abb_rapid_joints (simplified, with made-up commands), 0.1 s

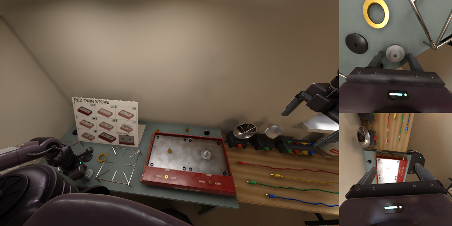R joints 154 31 -147 96 -74 49 -161, 489 -270 417, 0 0 -100, -90 -44 0, 110. L joints 83 118 -124 109 -51 -8 46, 164 531 25, 0 0 -100, -51 -86 0, 69. Torso joints 784. Base. Camera 129 32 698, 66 26 -70, 36 -93 0
T_ROB_R: MoveAbsJ [154.1,31.3,-146.5,95.8,-73.6,49.1,-161.3], v10, fine, tool0;
T_ROB_R: g_MoveTo 110.0;
T_ROB_L: MoveAbsJ [83.0,118.4,-123.5,108.9,-50.9,-8.5,45.9], v10, fine, tool0;
T_ROB_L: g_MoveTo 69.5;
Set_torso [783.9];
Set_base [0.0,0.0,0.0];

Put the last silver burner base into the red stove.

T_ROB_R: MoveAbsJ [154.2,31.3,-146.6,95.9,-73.6,49.1,-161.3], v10, fine, tool0;
T_ROB_L: MoveAbsJ [83.2,116.8,-126.0,107.7,-48.4,-8.6,46.0], v100, fine, tool0;
Set_base [-0.1,0.2,0.0];
